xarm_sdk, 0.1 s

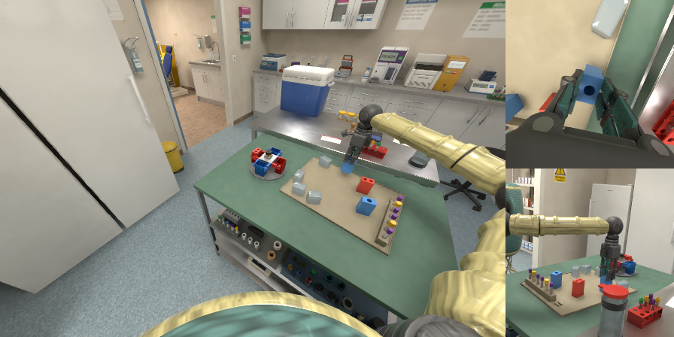R 722 -661 119, -1 -1 -100, 56 -83 0, 32. Base. Head -12 40. Camera 134 -23 639, 75 -15 -64, -20 -98 0
arm.set_servo_cartesian([721.9, -660.5, 119.3, -180.0, 0.7, 34.4])
arm.set_gripper_position(246)
base.move(0.0, 0.0, 0.0)
head.move(-11.5, 39.8)

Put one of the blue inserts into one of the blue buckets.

arm.set_servo_cartesian([726.8, -639.7, 162.0, -179.9, 0.7, 34.7])
arm.set_gripper_position(126)
base.move(-0.2, 0.0, 0.0)
head.move(-11.4, 39.8)
